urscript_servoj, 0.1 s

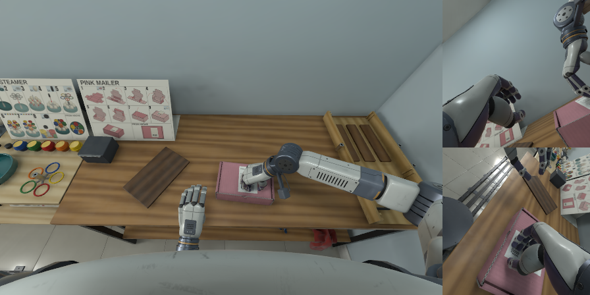R joints 41 48 -74 109 66 -55 -28, 397 -128 869, -2 -16 -99, 12 98 -17, 23, tips 15 27 125, 21 65 125, 4 65 125, -13 67 122, -27 70 109. L joints -20 27 -54 108 -118 -59 117, 346 62 944, 91 -11 -41, -41 5 -91, 23, tips 15 -28 124, 21 -66 125, 4 -66 125, -12 -67 121, -28 -68 109. Torso joints 825. Base. Head 0 54. Camera 122 0 1526, 58 0 -81, 0 -100 0
servoj([0.7140, 0.8335, -1.2908, 1.9050, 1.1434, -0.9660, -0.4884]) # right
rq_move(194) # right
set_thumb([0.015, 0.027, 0.125]) # right
set_index([0.021, 0.065, 0.125]) # right
set_middle([0.004, 0.065, 0.125]) # right
set_ring([-0.013, 0.067, 0.122]) # right
set_little([-0.027, 0.070, 0.109]) # right
servoj([-0.3546, 0.4678, -0.9449, 1.8908, -2.0509, -1.0228, 2.0340]) # left
rq_move(193) # left
set_thumb([0.015, -0.028, 0.124]) # left
set_index([0.021, -0.066, 0.125]) # left
set_middle([0.004, -0.066, 0.125]) # left
set_ring([-0.012, -0.067, 0.121]) # left
set_little([-0.028, -0.068, 0.109]) # left
set_torso([0.825])
set_base([0.000, 0.000, 0.0000])
set_head([-0.0014, 0.9506])

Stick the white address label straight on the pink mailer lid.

servoj([0.7070, 0.8274, -1.2966, 1.8808, 1.1430, -0.9582, -0.5038]) # right
rq_move(187) # right
set_index([0.021, 0.067, 0.125]) # right
set_middle([0.004, 0.067, 0.125]) # right
set_ring([-0.013, 0.068, 0.122]) # right
servoj([-0.3517, 0.4646, -0.9438, 1.8886, -2.0478, -1.0189, 2.0317]) # left
rq_move(194) # left
set_thumb([0.014, -0.028, 0.124]) # left
set_middle([0.004, -0.065, 0.125]) # left
set_base([0.000, 0.000, -0.0001])
set_head([-0.0041, 0.9499])
